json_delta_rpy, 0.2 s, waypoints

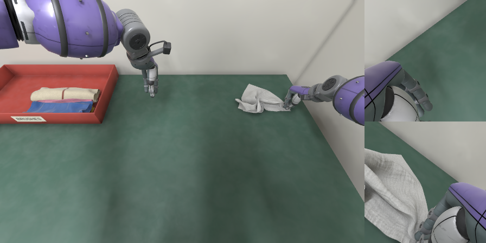R 613 -467 16, 0 0 -100, 100 1 0, 0, tips 14 41 125, 21 48 125, 4 48 125, -13 47 122. L 557 103 154, -34 0 -94, -94 0 34, 16, tips 15 -32 125, 21 -62 125, 4 -62 126, -13 -63 122. Base. Head 0 54. Camera 139 0 550, 59 0 -81, 0 -100 0

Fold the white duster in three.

{"right": {"position": {"x": -0.9, "y": 0.3, "z": -3.6}, "rotation": {"roll": 0.0, "pitch": 0.1, "yaw": 0.1}, "thumb": {"thumb_x": 6.6, "thumb_y": 38.6, "thumb_z": -22.5}, "index": {"index_x": -3.1, "index_y": -22.6, "index_z": -12.3}, "middle": {"middle_x": 0.8, "middle_y": -11.5, "middle_z": -6.6}, "ring": {"ring_x": 0.0, "ring_y": -0.1, "ring_z": 0.0}}, "left": {"position": {"x": 0.4, "y": -0.3, "z": 0.0}, "thumb": {"thumb_x": -0.1, "thumb_y": -0.2, "thumb_z": 0.0}, "index": {"index_x": 0.1, "index_y": -0.5, "index_z": 0.1}, "ring": {"ring_x": 0.0, "ring_y": -0.1, "ring_z": 0.0}}, "base": {"forward": 0.0, "left": 0.1, "turn_left": 0.0}, "head": {"pan": -0.1, "tilt": 0.0}}
